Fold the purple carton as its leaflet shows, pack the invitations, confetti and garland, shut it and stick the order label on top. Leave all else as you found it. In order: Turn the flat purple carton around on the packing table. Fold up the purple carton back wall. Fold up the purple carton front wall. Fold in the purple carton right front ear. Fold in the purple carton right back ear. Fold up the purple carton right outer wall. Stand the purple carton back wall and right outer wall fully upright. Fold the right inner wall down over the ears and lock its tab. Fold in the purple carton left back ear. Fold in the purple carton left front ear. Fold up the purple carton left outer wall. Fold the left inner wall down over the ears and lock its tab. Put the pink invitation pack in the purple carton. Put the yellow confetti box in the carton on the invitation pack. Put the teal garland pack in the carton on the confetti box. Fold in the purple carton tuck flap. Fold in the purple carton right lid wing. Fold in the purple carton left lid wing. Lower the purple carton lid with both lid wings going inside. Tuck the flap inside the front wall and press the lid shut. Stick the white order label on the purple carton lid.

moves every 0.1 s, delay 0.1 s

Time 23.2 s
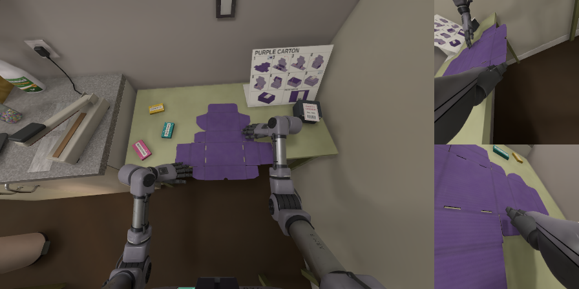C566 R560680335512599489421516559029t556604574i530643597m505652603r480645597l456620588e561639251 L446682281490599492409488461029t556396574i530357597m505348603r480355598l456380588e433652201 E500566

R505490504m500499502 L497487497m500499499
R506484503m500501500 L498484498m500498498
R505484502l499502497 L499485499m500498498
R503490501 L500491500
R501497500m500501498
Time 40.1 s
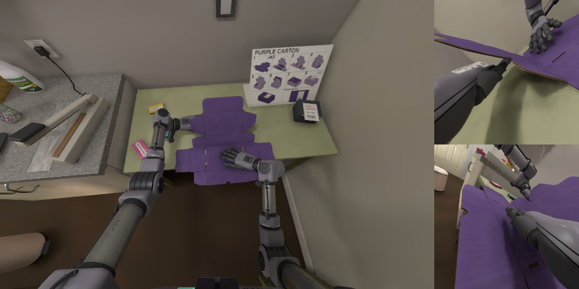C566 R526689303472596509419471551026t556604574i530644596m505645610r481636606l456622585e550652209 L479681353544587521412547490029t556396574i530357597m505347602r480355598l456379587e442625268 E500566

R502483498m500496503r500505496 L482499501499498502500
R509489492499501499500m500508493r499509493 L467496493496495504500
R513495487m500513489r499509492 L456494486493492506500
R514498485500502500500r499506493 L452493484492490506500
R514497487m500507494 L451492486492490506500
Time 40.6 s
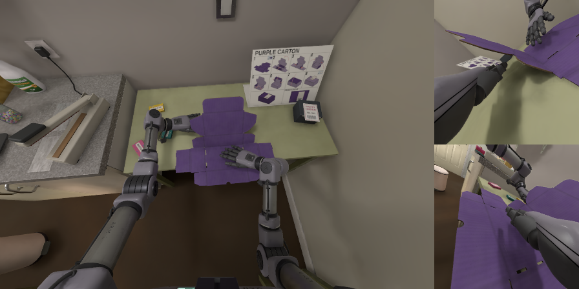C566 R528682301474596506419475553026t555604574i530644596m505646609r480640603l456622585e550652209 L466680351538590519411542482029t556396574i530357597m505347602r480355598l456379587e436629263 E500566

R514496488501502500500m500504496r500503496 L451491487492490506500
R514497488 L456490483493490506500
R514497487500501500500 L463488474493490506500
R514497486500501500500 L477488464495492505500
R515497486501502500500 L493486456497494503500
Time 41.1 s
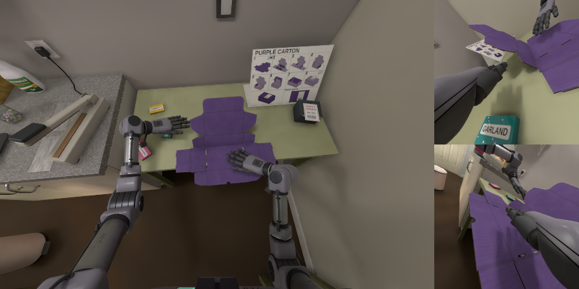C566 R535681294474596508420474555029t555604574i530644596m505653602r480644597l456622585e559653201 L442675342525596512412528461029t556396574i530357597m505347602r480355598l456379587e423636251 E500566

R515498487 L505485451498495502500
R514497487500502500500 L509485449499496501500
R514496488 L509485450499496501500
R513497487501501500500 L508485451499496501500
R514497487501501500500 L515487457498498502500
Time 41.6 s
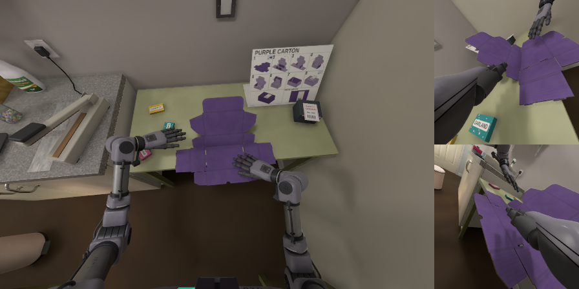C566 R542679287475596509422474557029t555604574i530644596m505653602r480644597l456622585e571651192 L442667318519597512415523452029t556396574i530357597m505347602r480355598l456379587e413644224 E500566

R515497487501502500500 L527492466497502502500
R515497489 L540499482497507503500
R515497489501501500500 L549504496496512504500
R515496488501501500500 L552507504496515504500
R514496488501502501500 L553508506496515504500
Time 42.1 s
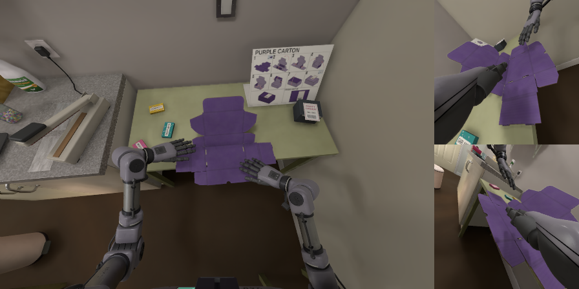C566 R549677281475596512423473558029t555604574i530644596m505653602r480644597l456622585e586645183 L457664303515599506411516456029t556396574i530357597m505347602r480355598l456379587e430650217 E500566

R510497490 L543506504496512503500
R506499494 L523503502498507502500
R500500499500500500500
L497500500
hold
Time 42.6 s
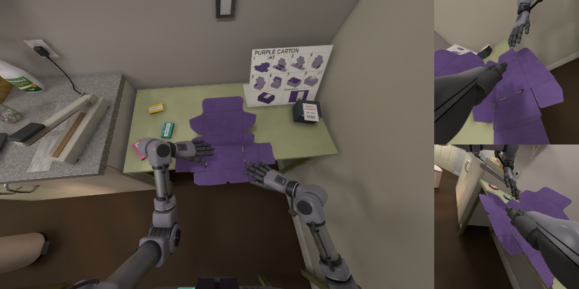C566 R554676277475596513424472559029t555604574i530644596m505653602r480644597l456622585e597639178 L473667304511599500405510472029t556396574i530357597m505347602r480355598l456379587e456649227 E500566

L501500501
R501500502 L500500502 B499500501
R499501503 L499500505 B496499502
R498500505500501500500 L499500507 B494497503
R499500505 L500500508500501500500 B492496504
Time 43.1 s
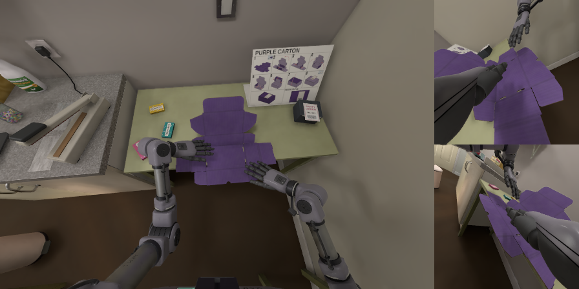C566 R554676278475596513424472559029t555604574i530644596m505653602r480644597l456622585e597639179 L473667305511599500405510471029t556396574i530357597m505347602r480355598l456379587e455649227 E500566

R500500507500501500500 L501500509 B491495506
R499500509500501500500 L500500512500501500500 B489495507
R498500510500502500500 L499500514500501500500 B488494507
R498500510500502500500 L499500515500502500500 B487494507
R498500510500502500500 L500500516 B486493508
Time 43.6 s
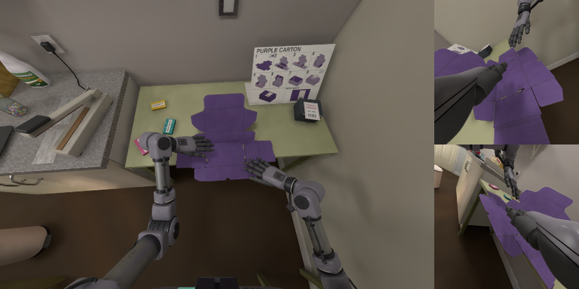C566 R553676282475596513426472561029t555604574i530644596m505653602r480644597l456622585e593642182 L473667311511599499404510473029t556396574i530357597m505347602r480355598l456379587e454648233 E500566

R499500512 L501500516500502500500 B485493509
R498500512500502500500 L501500516 B485492509
R498500512 L500500517500502500500 B485492508
R498500512500502500500 L500500517 B485493508
R499500512 L500500516500502500500 B486493508
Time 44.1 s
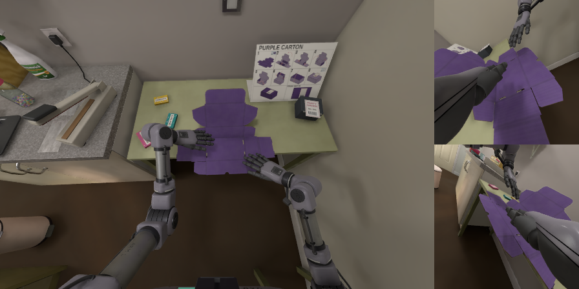C566 R552676288475596514428472563029t555604574i530644596m505653602r480644597l456622585e587646187 L473667319511599499403510476029t556396574i530357597m505347602r480355598l456379587e453644241 E500566

R499500510500502500500 L500500515 B487494508
R499500511 L500500515501501500500 B487494508
R499500510 L501500513501501500500 B488494507
R498500508500501500500 L500500510 B490495506
R500499507 L501500509500501500500 B491496505
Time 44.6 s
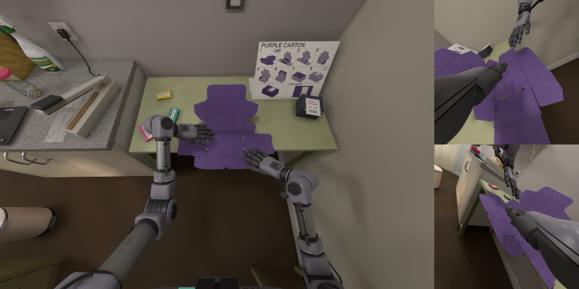C566 R551676293476596514429472565029t555604574i530644596m505653602r480644597l456622585e583648193 L473667327511599499403510479029t556396574i530357597m505347602r480355598l456379587e452640248 E500566

R500500506500501500500 L500499508500501500500 B493497504
L500500506 B495497503
R500500502 L500500504
B499499501
hold
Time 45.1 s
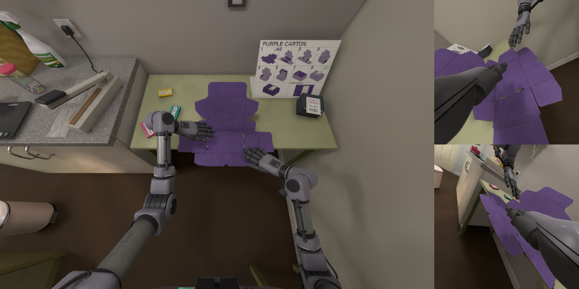C566 R551676295476596515430473566029t555604574i530644596m505653602r480644597l456622585e581649195 L473667330511599498403510480029t556396574i530357597m505347602r480355598l456379587e452638252 E500566

hold
hold
hold
R499501497 L501501501
R495507483502502501500 L507507502500502500500
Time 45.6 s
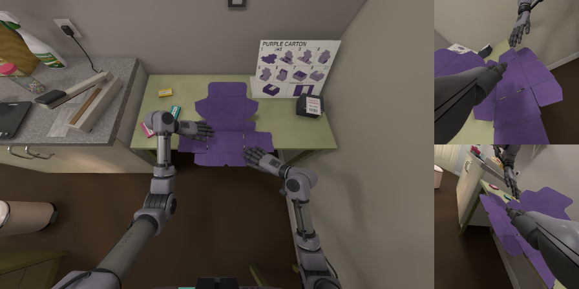C566 R551676296476596515430472566029t555604574i530644596m505653602r480644597l456622585e581649195 L473667330511599499403510480029t556396574i530357597m505347602r480355598l456379587e452638252 E500566

R490514467504505501500 L513513503500504499500
R488518456506506502500 L517516503500505499500
R487519455506506502500 L517517503500505499500
R485522461506505502500 L517516505501505499500
R482527469506504502500 L517516506501505499500
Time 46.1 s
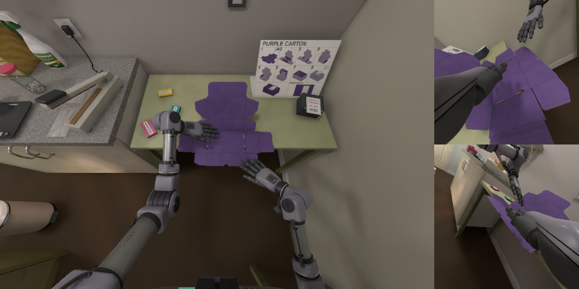C566 R547682281475594523436466569029t555604574i530644596m505653602r480644597l456622585e574646174 L479673332512599497402511486029t556396574i530357597m505347602r480355598l456379587e456636254 E500566

R478534482505502503500 L516516505501505499500
R477537494504501503500 L516516505500505499500
R477539502503500504500 L517516506500505499500
R477537505503500504500 L516516505501504499500
R483525511502500502500 L511518502
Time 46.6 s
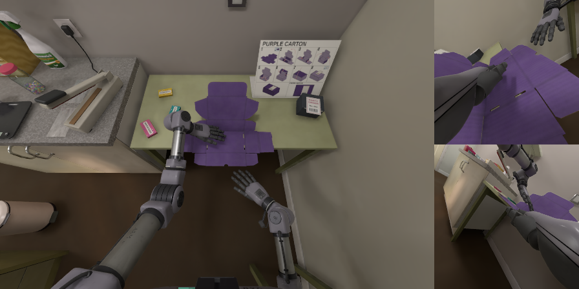C566 R536699273472590532440457568029t555604574i530644596m505653602r480644597l456622585e559644165 L488681334514599497401513495029t556396574i530357597m505347602r480355598l456379587e460632259 E500566

R490509518 L504520500500501500500
R494500523 L500520501
R495499523 L499518502
R497499514 L499514500
R500500504500500500500 L500510498r500502502
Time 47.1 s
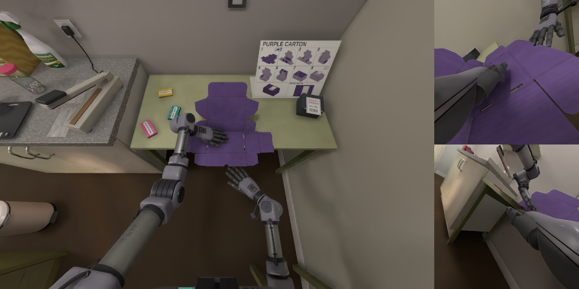C566 R530705282470589534441455567029t555604574i530644596m505653602r480644597l456622585e553648174 L491690335516599497401515498032t556396574i530355595m505343597r480353595l456379587e460630262 E500566

Lr500504504
hold
Li500503504m500506507
Li500504504m500506508r501505506l500500498
R501500498 Lm500507508r501505507l500500498
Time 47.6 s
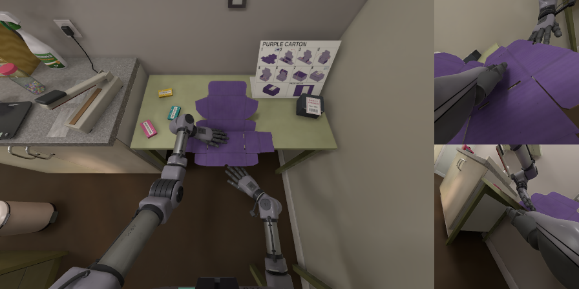C566 R530705283470589534441455567029t555604574i530644596m505653602r480644597l456622585e552648176 L491691336518598498402518498033t556396574i531354594m505342596r480353594l456378586e459630262 E500566

Li499504504m500508509r501506507l500499497
R501500498 Li499504505m500508510r501505506l500499496
Lm500508509r501506507
Lm500509510l500499496
Li499505506m500510511r501506507l500500501
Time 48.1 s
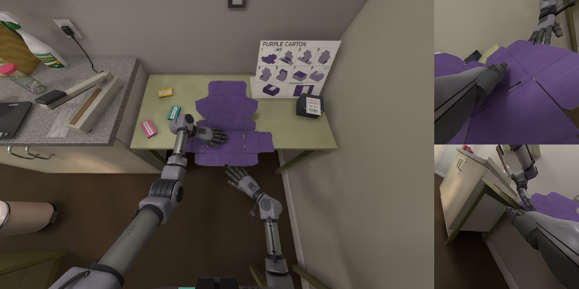C566 R530705282470589534441455567029t555604574i530644596m505653602r480644597l456622585e553648175 L491690336519598498402518498031t556396574i530356595m505343598r480354595l456378584e459630261 E500566

Lm500510511r501507507l500500502
R500496498 Lm500510511r501507507l500501503
R501485497 Lm500511512r501507507l500500501
R501476497499499499500
R502472499498497498500 Lm500512512r501507508
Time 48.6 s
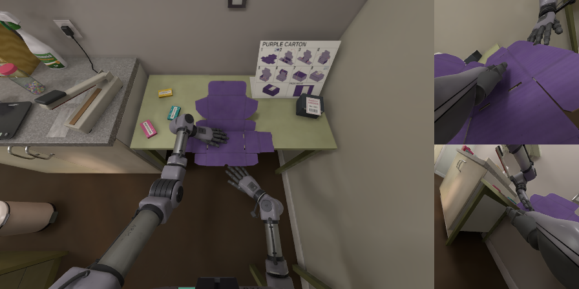C566 R530701282470589534441455567029t555604574i530644596m505653602r480644597l456622585e552647174 L492690336519598498402519498030t556396574i530357597m505345599r480355597l456378585e459630262 E500566

R503472503498496498500r500500501 Lm500512513l500499499
R504473507498496498500r500502498 Ll500499498
R504473511498496498500 Lm500513513
R504474515497496497500 Lm500512513
R504475519495496495500r500503497l499503497 Lm500513513l500499499
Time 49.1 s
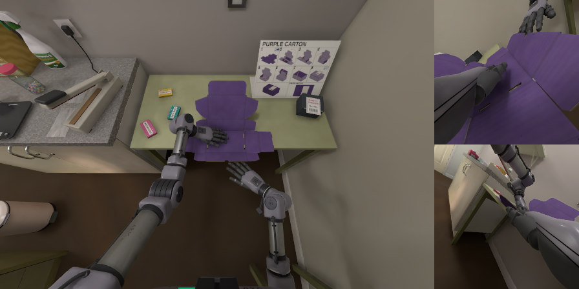C566 R532688284472592528435460565029t555604574i530644596m505653602r480643599l456620588e552648177 L492690336519598498402519498030t556396574i530357598m505345600r480355598l456378586e459630262 E500566

R504477522495497494500
R504481524495497494500l499503496
R504487526495496494500r500502497l499502497 Li500503503l500499498
R505492528495496494500r500502497 Lr501506506
R504498529496496495500r500502497l499504495 Li500503502m500513513
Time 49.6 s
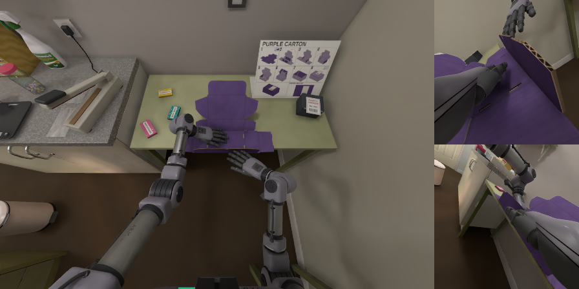C566 R535680295480596517427474563029t555604574i530644596m505653602r480645597l456620587e551652193 L492690336519598498402519498029t556396574i530358598m505346601r480356598l456378586e459630262 E500566

R503501524497497496500r500500499 Ll500499499
R502502514r500499501l499504495 Lm500514513
Rl500502498 Li499504504r501505506l500498498
R500501500500500500500r500499501l500499502 Ll500498498
Rr500499502l501497503 Li500503504m500515514
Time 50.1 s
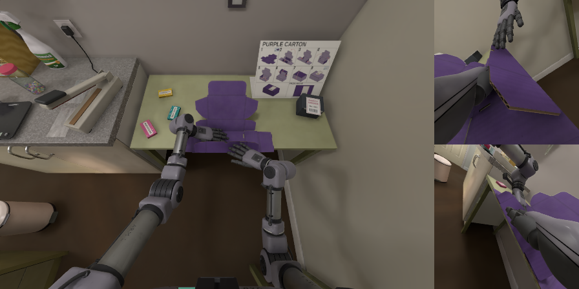C566 R536680302484598513424479561029t555604574i530644596m505653602r480646596l455625582e552653205 L492690336519598499402519498029t556396574i530358598m505346601r480356598l456377585e459630262 E500566

Rr500499502l500498502 Lr501504505
Rr500499502l500499501
Rr500499501 Li500502502r501505505
Rr500500499 Li500501502m500515514
Rr500500499
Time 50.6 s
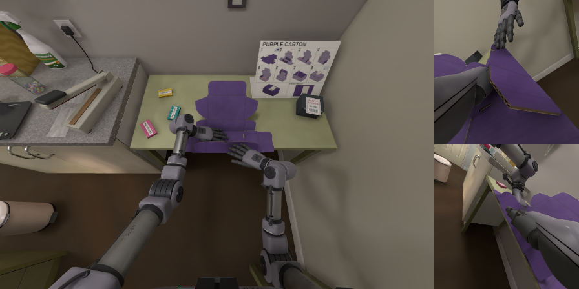C566 R536680302484598514424478561029t555604574i530644596m505653602r480645597l456622585e552653205 L492690336520598499402519498029t556396574i530358598m505346601r480356598l456377585e459630261 E500566

Rr500499502 Li500501501m500515515r501504504
Rr500498502 Li500503503r501505504
Rr500498502 Lm500516515
Rr500499501 Li500501501
Rr500498502 Lr501506506
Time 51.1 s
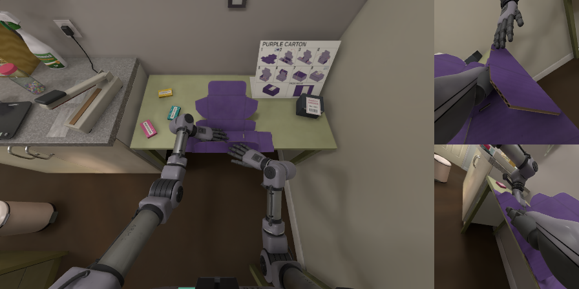C566 R536680302483598514424478561029t555604574i530644596m505653602r480645597l456622585e552653205 L492690336519598498402519498029t556396574i530357598m505346601r480356598l456377585e459630262 E500566

Lm500517515
hold
Rr500498503 Lm500517516
Li500501500
hold
R499500495499501500500
R498498487500502502500 Li500502502m500518516r501505506
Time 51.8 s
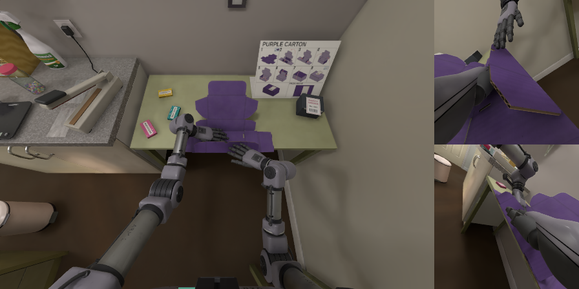C566 R536680303483598514424478561029t555604574i530644596m505653602r480645597l456622585e552653205 L492690336519598498402519498029t556396574i530358597m505346601r480356598l456377585e459630262 E500566

R496498479502504503500
R496502475503504504500 Li500501502m500518517
R495505476503504504500r500501499 Li500501502r501504505
R496509477503503505500r500501498
R495512479504503505500 Li500500501r501504504
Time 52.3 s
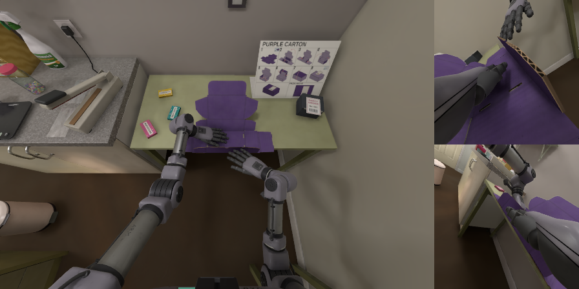C566 R535680294479596519428472564029t555604574i530644596m505653602r480644599l456622585e550652193 L492690336519598499402519498029t556396574i530358598m505346601r480356598l456377585e459630262 E500566

R496516480505503505500 Li500499500
R496514485504503505500 Lr501503504
R498508491
Li500500499
Li500501500r501507507
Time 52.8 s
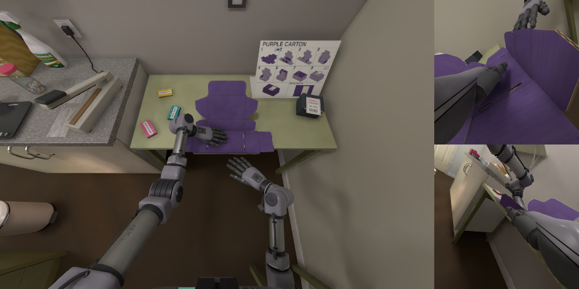C566 R533685286473593527434462565029t555604574i530644596m505653602r480644598l456622585e552649180 L492690336519598498402519498030t556396574i530357598m505346601r480355598l456377585e459630262 E500566

Li500499499r501508508
R500501498 Li500499498r500503503
R501501498 Lm500518516r501504504
R513500492498500499500 Li500499498r500502502
R527499486497500497500 Li500499497m500518516
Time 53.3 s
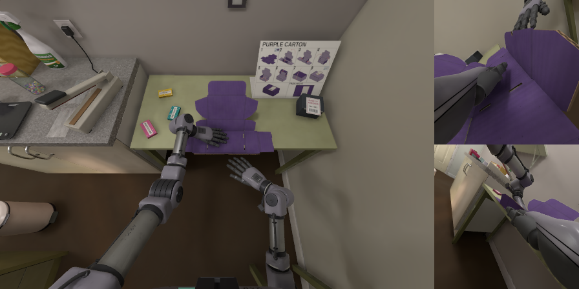C566 R533685286473593526434462565029t555604574i530644596m505653602r480644597l456622585e552649180 L492690336520598499402520498029t556396574i530358598m505346602r480356599l456377585e459630261 E500566

R539499490495500494500 Li500499497r500502502
R543498500493501493500 Li500499497m500519516
R544497508492501492500 Li500498496
R545497509492501492500 Li500498495r500502502
R545498509492501492500 Li500497494
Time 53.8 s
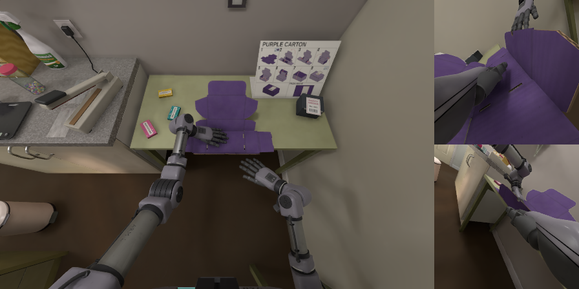C566 R552685284482597517431475568029t555604574i530644596m505653602r480644597l456622585e576647180 L492690336520598498402520498029t556396574i530358598m505346601r480356598l456377585e459630261 E500566

R543498509492501492500 Li500497494
R529494514495500494500 Li500500501
R513490519498499497500 Li500502504m500520517
R503489523499497499500
R501489523499494499500 Lm500520518r500502502
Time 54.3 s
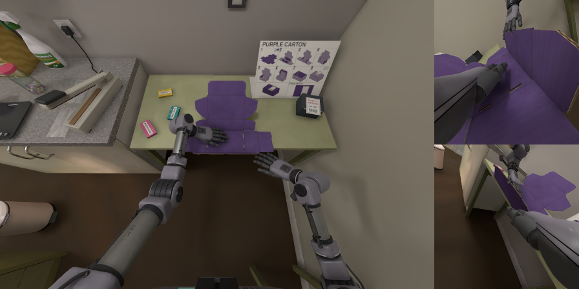C566 R569682291493599507430490570029t555604574i530644596m505653602r480644597l456622585e594643191 L492690336520598499402519498030t556396574i531355595m505346601r480356598l456377585e459630261 E500566

R501490524499490498500 Lm500521518
R501490524498488498500
R499491525498485498500m500502497
R498491524499484498500m500503497 Lm500521519
R497493523499483499500m500503496
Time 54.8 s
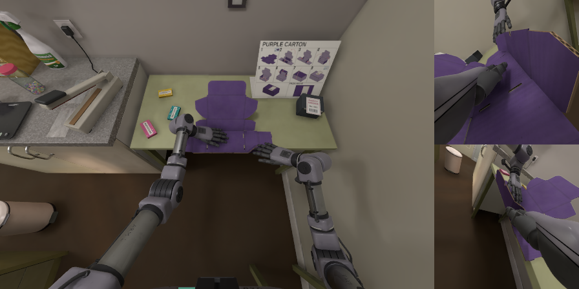C566 R570677304495600503418494556029t555604574i530644596m505651604r480644597l456622585e592645211 L492690336519598499402519498029t556396574i530357597m505346601r480356598l456377585e459630261 E500566

R496495521499482499500
R495496520500483499500m500503497
R492496520500485498500m500502498
R488496519499491498500m500502497
R483497517499496498500m500503496 Lm500522519
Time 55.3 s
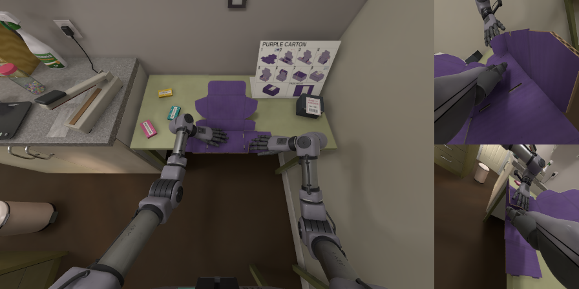C566 R568674315497600501404496529030t555604574i530644596m505654602r480644597l456622585e585643232 L492690336519598499402519498030t556396574i530357597m505346601r480356598l456377585e459630261 E500566

R478500510499497498500m500502497
R476502502500496498500m500501500
R483502497500497498500m500498503
hold
Rm500498502
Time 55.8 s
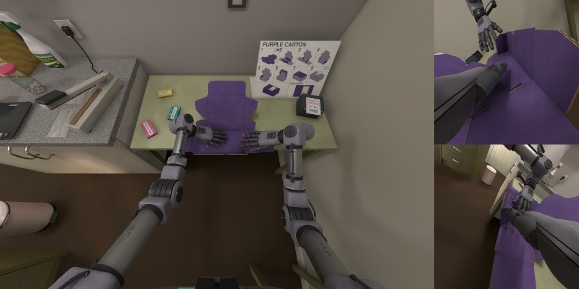C566 R559673320500600500402500522030t555604574i530643597m505655600r480644597l456622585e572643240 L492690336519598499402519498030t556396574i530357597m505346601r480356598l456377585e459630261 E500566

hold
Lr500501502
Lm500523519
hold
Lr500500501
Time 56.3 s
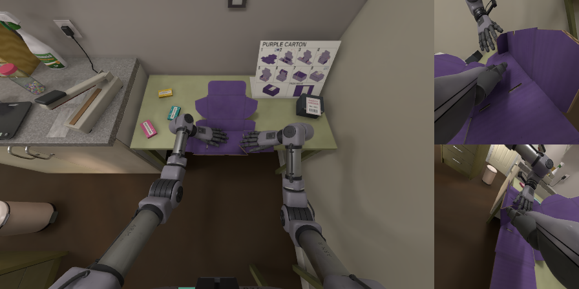C566 R559673320500600500402500522029t555604574i530643597m505653602r480644597l456622585e572643240 L492690336520598498402519498029t556396574i530357597m505346601r480355598l456377585e459630261 E500566

R499502498i500499500
Lr500501501
hold
R499501498i500499502 Lr500501501
Ri500499501 Lr500501500
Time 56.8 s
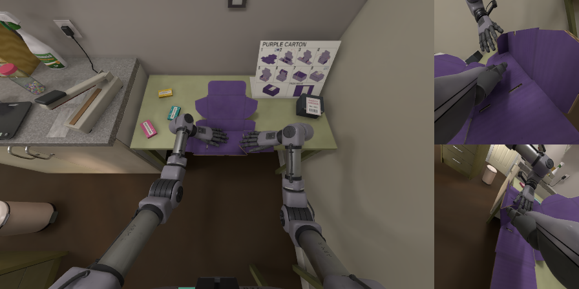C566 R558673320500600500403500522029t555604574i530643597m505653602r480644597l456622585e572643240 L492690336520598499402520498029t556396574i530357597m505347602r480356599l456377585e459630261 E500566

Ri500499502 Lr500500499
R500501498i500500501 Lr500500499
Lm500521518r500500498
Ri500501499 Lr500500498
Ri500499501 Lr500500498
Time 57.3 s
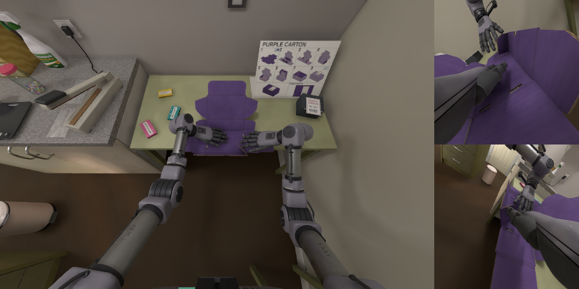C566 R558674320500600500403500522029t555604574i530642599m505653602r480644597l456622585e572643240 L492690336520598499402520498029t556396574i530357597m505347602r480356599l456377585e459630261 E500566

Lr500499497
Ri500500499 Lr500499496
Lr500498495
Ri500502497 Lr500497494
Lr500499499
Ri500501499 Lr500502503
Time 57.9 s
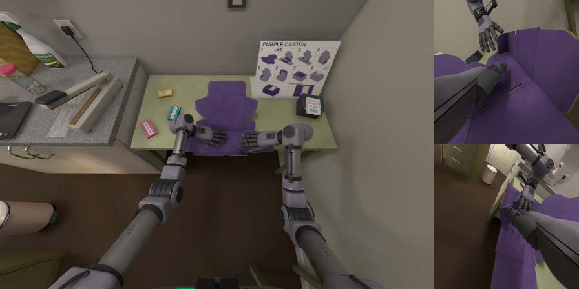C566 R558674320500600500403500522029t555604574i530642597m505653602r480644597l456622585e572643240 L492690336520598498402520498029t556396574i530357597m505346601r480353593l456377585e459630261 E500566

Lr500502504
Lr500501503
Ri500501499
Lr500501501
Lr500500499
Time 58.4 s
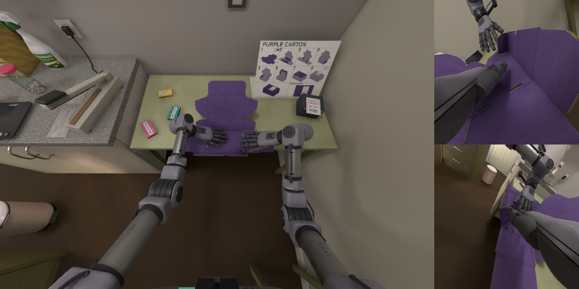C566 R558674320500600500403500522029t555604574i530643597m505653602r480644597l456622585e572643240 L492690336520598498402520498029t556396574i530357597m505346601r480354597l456377585e459630261 E500566

Lr500501500
Lm500522519r500499499
R502501499
R510501500 Lr500499498
R518500501
R522500501i500500501 Lm500523519r500500499
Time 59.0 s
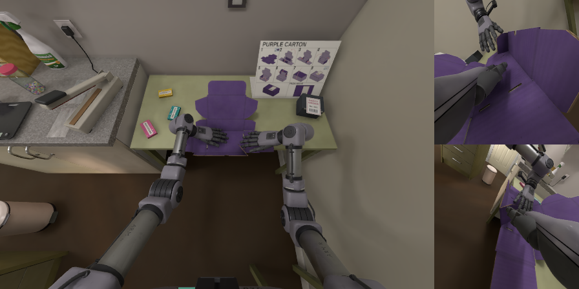C566 R560674320500600500403500522030t555604574i530644596m505653602r480644597l456622585e573643240 L492690336519598498402519498030t556396574i530357597m505346601r480355597l456377585e459630261 E500566

R521501501 Lr500500499
R520501501i500499501 Lr500499498
R520501501i500500499 Lr500499497
R520500501i500500499 Lr500498496
R521501501i500500499 Lr500498495
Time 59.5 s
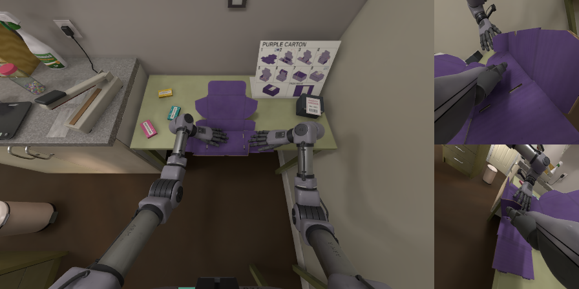C566 R571674321500600500402500522029t555604574i530643597m505653602r480644597l456622585e582640241 L492690336520598499402520498029t556396574i530357597m505347602r480356599l456377585e459630261 E500566

R521501501i500500501 Lr500497494
R518501501 Lr500497494
R509500500 Lr500500501
Ri500500499 Lr500501503
Lr500503504
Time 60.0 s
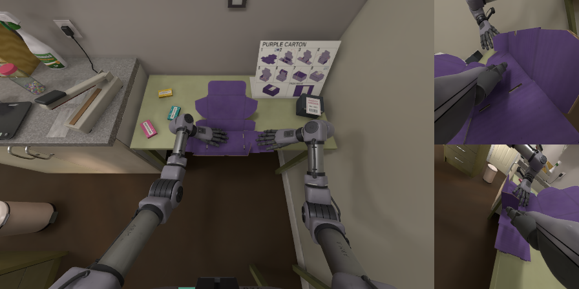C566 R580674322500600500402500522030t555604574i530644597m505653602r480644597l456622585e589637242 L492690336520598498402520498029t556396574i530357597m505347602r480352593l456377585e459630261 E500566

Lr500502503
R502502497500502501500i500501498
R509507495500508502500
R515511494501514503500 L498510496m500523519
R518513498501517503500
